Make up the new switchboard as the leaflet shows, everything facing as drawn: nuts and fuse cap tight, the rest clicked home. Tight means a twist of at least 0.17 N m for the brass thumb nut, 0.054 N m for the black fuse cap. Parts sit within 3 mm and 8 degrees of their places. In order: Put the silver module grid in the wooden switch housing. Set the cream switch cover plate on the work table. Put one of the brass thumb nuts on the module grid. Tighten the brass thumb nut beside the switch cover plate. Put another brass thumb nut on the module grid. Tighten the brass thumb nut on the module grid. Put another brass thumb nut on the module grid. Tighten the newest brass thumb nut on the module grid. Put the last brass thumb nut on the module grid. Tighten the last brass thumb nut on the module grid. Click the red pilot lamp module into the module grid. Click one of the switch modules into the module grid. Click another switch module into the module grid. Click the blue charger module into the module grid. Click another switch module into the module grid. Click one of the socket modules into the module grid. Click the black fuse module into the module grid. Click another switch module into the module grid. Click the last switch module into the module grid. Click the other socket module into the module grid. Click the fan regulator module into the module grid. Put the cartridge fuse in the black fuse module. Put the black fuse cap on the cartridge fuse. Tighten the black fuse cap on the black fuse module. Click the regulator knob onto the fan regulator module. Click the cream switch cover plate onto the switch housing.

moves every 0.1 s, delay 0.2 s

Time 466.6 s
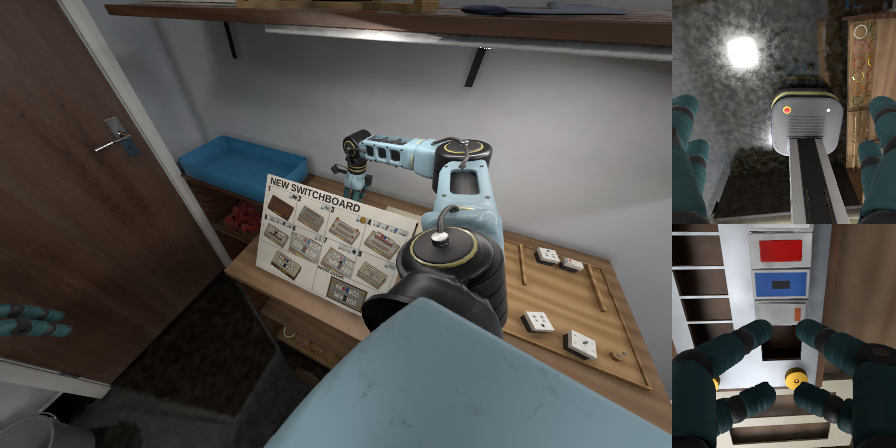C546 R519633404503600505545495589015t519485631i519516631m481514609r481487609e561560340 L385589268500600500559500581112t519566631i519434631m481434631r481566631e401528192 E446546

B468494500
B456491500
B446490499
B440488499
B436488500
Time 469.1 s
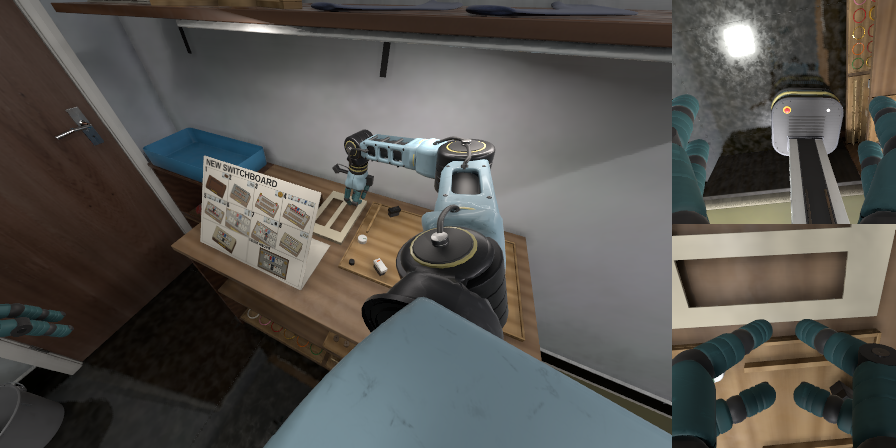C546 R521633403503600504550495587015t519485631i519516631m481514609r481487609e562559339 L385589268500600500559500581112t519566631i519434631m481434631r481566631e401528192 E446546

R547498481500544501500
R551498481499548501500
R552498481499550501500
R552498482499550501500
R552498483499550501500
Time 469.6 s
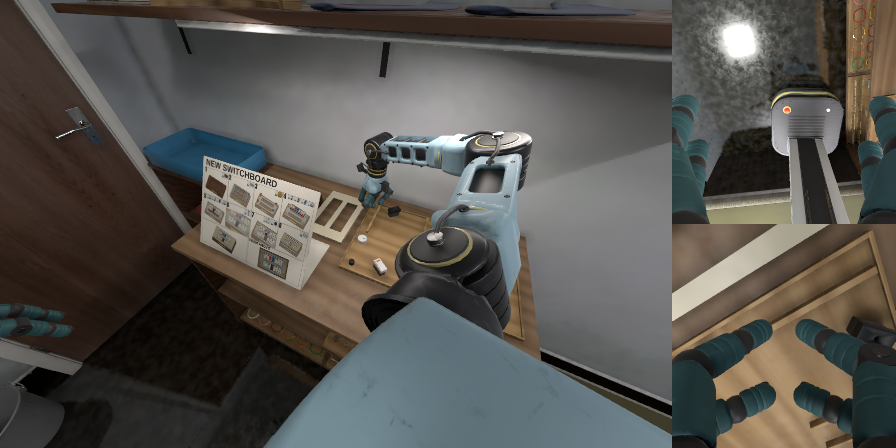C546 R539632397504600502589496546015t519485631i519516631m481514609r481487609e574551332 L385589268500600500559500581112t519566631i519434631m481434631r481566631e400528192 E446546

R552498484500550501500e518486482
R552498485500550501500e517489482
R552498486500550501500
R552498487500550501500
R553498488500550500500
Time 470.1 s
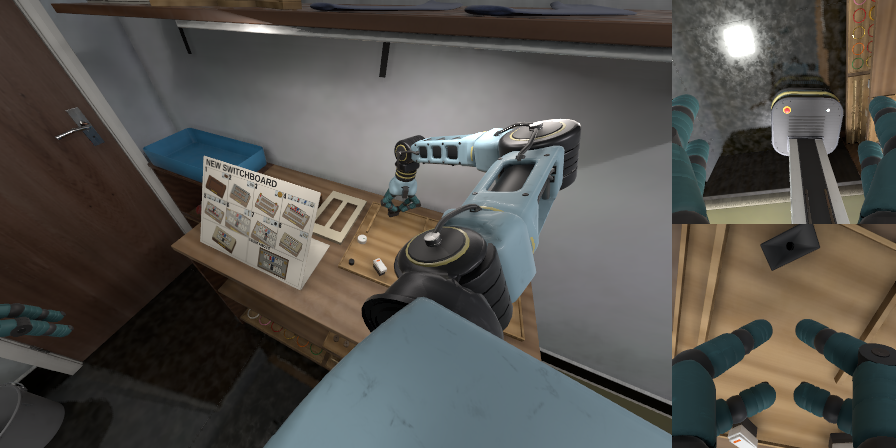C546 R557632391503600500599497485015t519485631i519516631m481514609r481487609e581546326 L385589268500600500559500581112t519566631i519434631m481434631r481566631e400528193 E446546

R553498489501550500500
R554498490501549500500
R554498491501549500500
R556498492501549500500
R557498492501550500500e505502494
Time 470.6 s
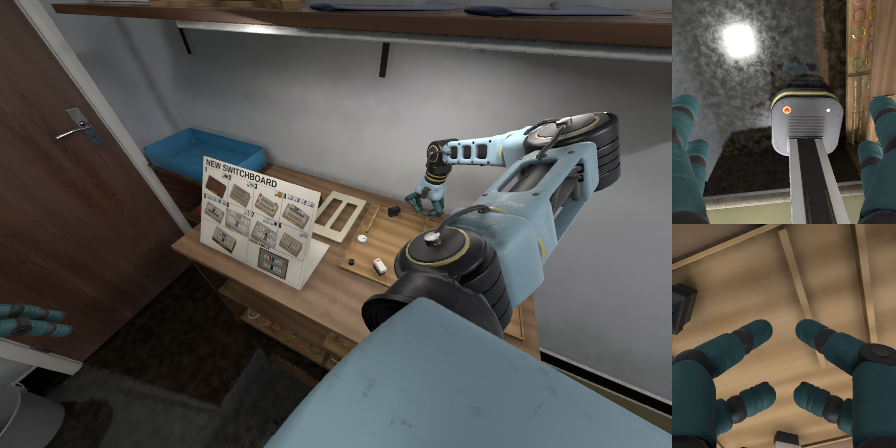C546 R580632387501600499562499421015t519485631i519516631m481514609r481487609e586541319 L385589268500600500559500581112t519566631i519434631m481434631r481566631e400528193 E446546

R558498492501550500500
R556499492501548500500
R552502493501543500500
R544507494501536499500
R530514496501524499500
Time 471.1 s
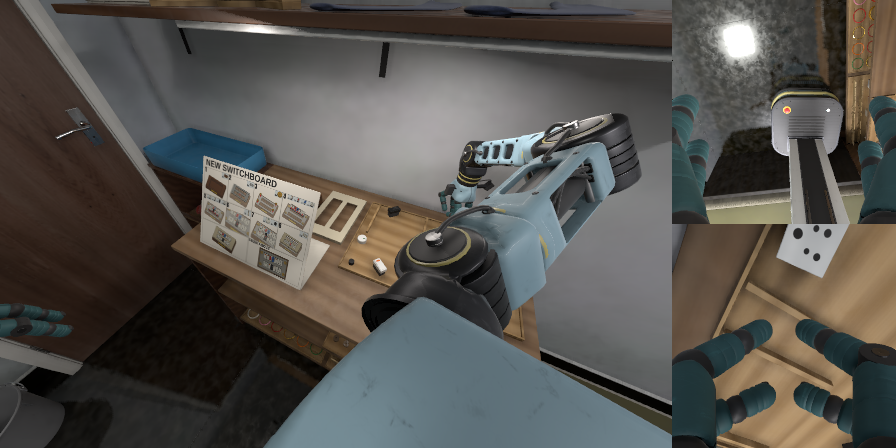C546 R600631384499600499505499400015t519485631i519516631m481514609r481487609e587542317 L385589268500600500559500581112t519566631i519434631m481434631r481566631e400528193 E446546

R516518497500513499500
R506515499
R502509499
hold
hold
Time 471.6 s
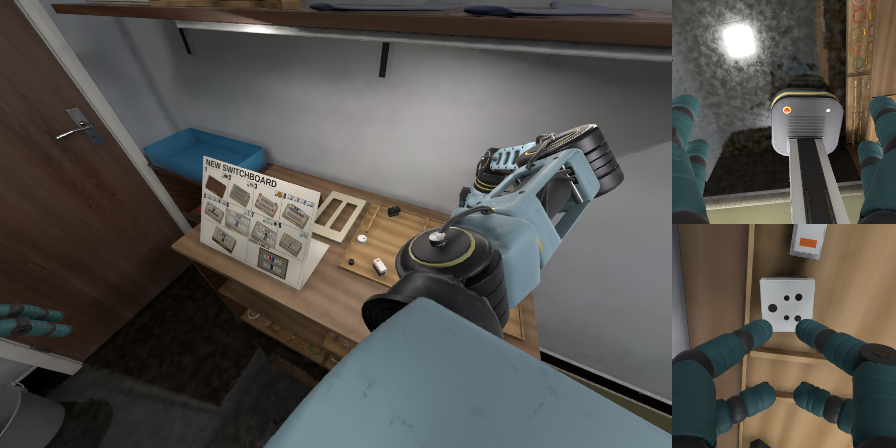C546 R612637383499600500471500404015t519485631i519516631m481514609r481487609e586547320 L385589268500600500559500581112t519566631i519434631m481434631r481566631e400528193 E446546

hold
Rt500491500i500509500
Rt500484500i500510500
Rt500484500i500510500
Rt500488500i500511500
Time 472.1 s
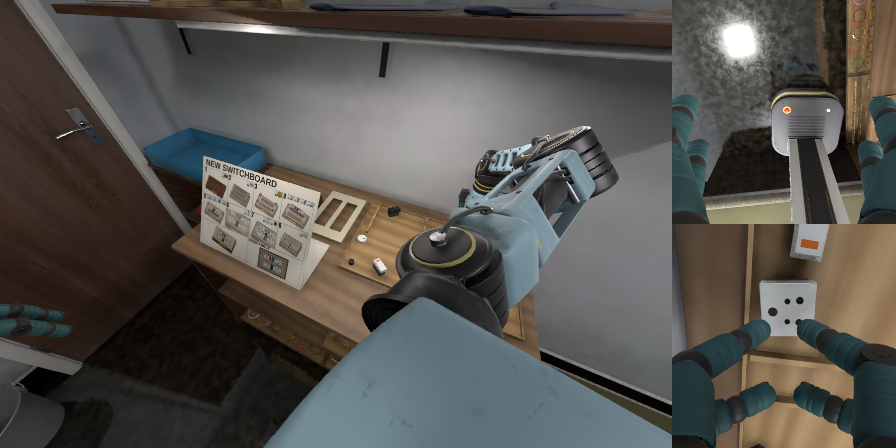C546 R612638383500600500471500404027t519478631i519521631m481514609r481487609e586547320 L385589268500600500559500581112t519566631i519434631m481434631r481566631e400528193 E446546

Ri500510500
Ri500508500
hold
hold
hold
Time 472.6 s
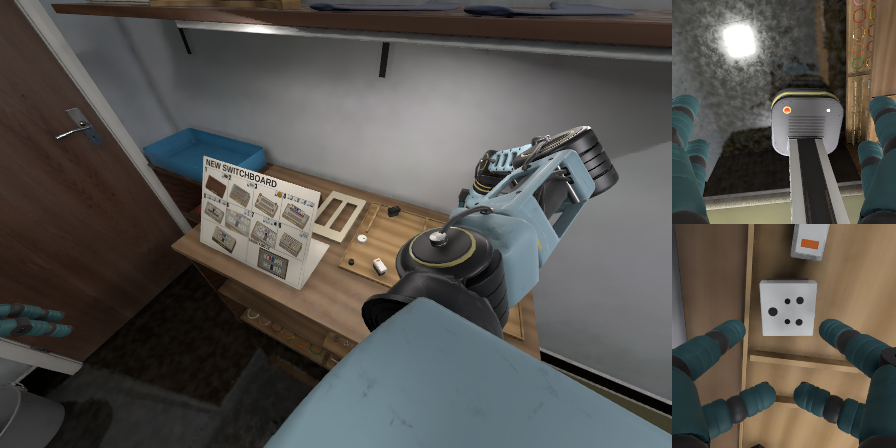C546 R612638383500600500471500404050t519466631i519532631m481514609r481487609e586547320 L385589268500600500559500581112t519566631i519434631m481434631r481566631e400528193 E446546

R501508497
R501516495
R501521495
R500519496
R500515498
R500511499501500499500
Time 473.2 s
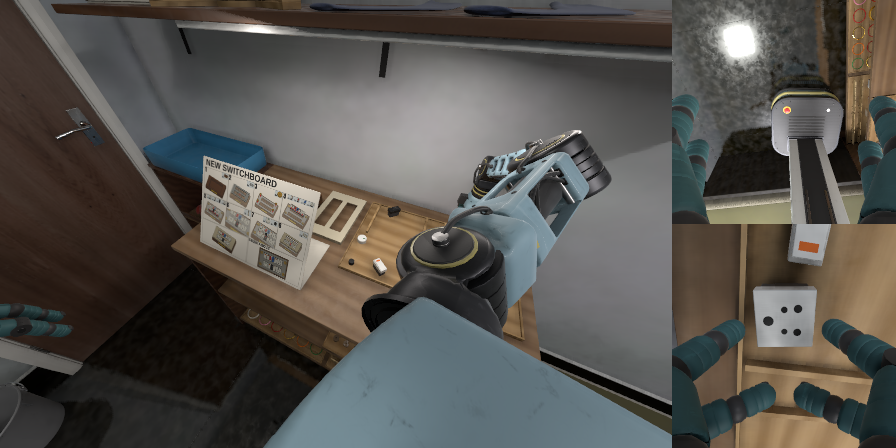C546 R612643382500600500471500404052t519466631i519534631m481514609r481487609e585549321 L385589268500600500559500581112t519566631i519434631m481434631r481566631e400528193 E446546

hold
hold
hold
hold
R500499498t500506500i500495500
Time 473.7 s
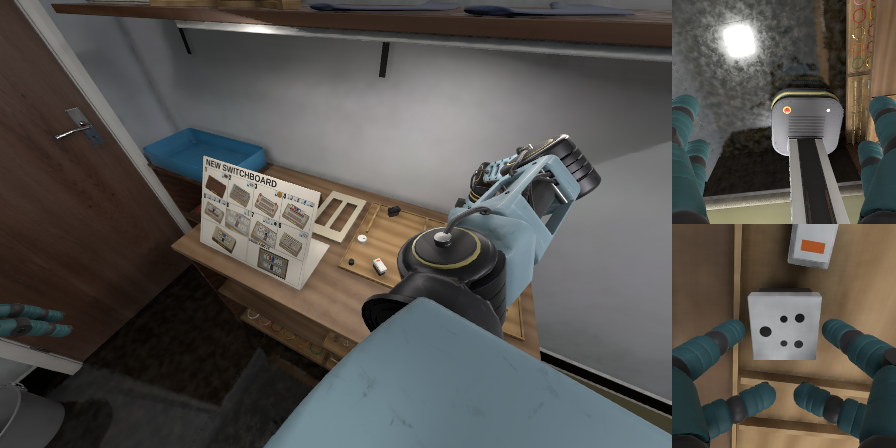C546 R612646382501600500471501404052t519466631i519534631m481514609r481487609e584551322 L385589268500600500559500581112t519566631i519434631m481434631r481566631e400528193 E446546

hold
Ri500495500
hold
Ri500497500
Rt500502499i500496500
Rt500503498i500494499
Rt500504498i500493499
hold
